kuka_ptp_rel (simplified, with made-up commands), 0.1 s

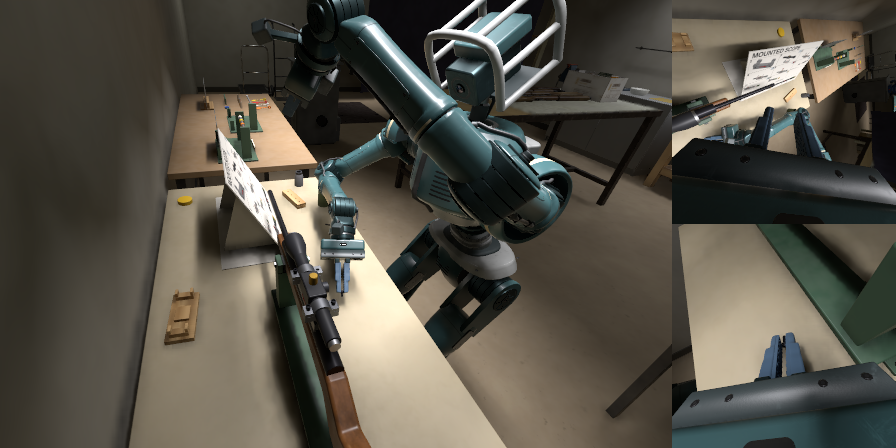R joints 48 28 -75 117 -133 52 9, 371 81 45, 21 72 -67, 96 -28 0, 7. L joints 116 26 -73 76 -56 79 34, 474 -5 476, 12 -70 -71, -51 -65 56, 30. Torso joints 333. Base. Camera 622 625 629, -31 -77 -55, -94 33 7

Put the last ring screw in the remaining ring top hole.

R: PTP_REL {A1 0.21, A2 -0.10, A3 -0.07, A4 -0.06, A5 0.12, A6 0.08, A7 -0.24}
R: GRIP(0.4)
